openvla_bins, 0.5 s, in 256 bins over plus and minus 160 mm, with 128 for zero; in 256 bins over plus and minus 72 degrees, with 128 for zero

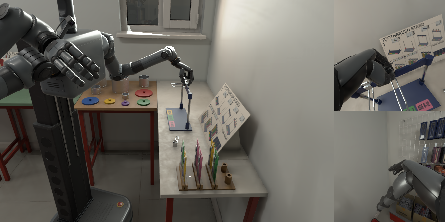R -187 -95 585, 73 65 22, 22 8 -97, 96, tips 17 -13 122, 29 106 123, 6 107 125, -18 107 121. L 123 -171 1435, 3 99 15, -100 4 -8, 6, tips 17 -35 123, 24 -57 124, 6 -57 124, -14 -43 56. Base. Camera 772, 3 -88 -47

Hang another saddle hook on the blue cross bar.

128 128 128 128 128 128 255 128 128 128 128 128 128 128 128 128 128 128 128 128 137 133 128 128 128 0 128 128 128 128 128 128 128 128 128 128 128 128 128 128 128
